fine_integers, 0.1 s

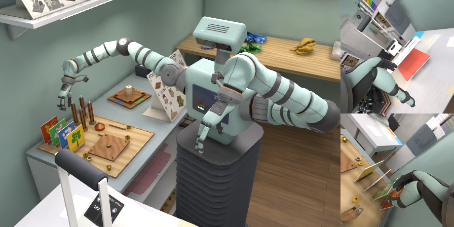R 383 -659 186, 7 1 -100, 94 34 7, 26, tips 13 20 105, 20 59 105, 5 59 105. L 472 260 511, 0 0 -100, -100 0 0, 81, tips 13 10 103, 18 -89 104, 3 -90 105. Base. Camera 1041 624 1036, -62 -55 -55, -67 75 0
38331,-65943,18606,17825,25283,739,2649,1267,1974,10460,1988,5880,10539,546,5886,10529,47185,26004,51111,22204,-22219,30,8060,1269,1033,10331,1783,-8904,10426,341,-8953,10525,0,0,0

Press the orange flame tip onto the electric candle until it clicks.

38226,-66000,18628,17814,25263,761,2683,1255,1992,10459,1982,5867,10588,549,5880,10532,47049,25952,51177,22219,-22227,27,8060,1269,1032,10331,1783,-8904,10426,341,-8953,10525,134,4,100
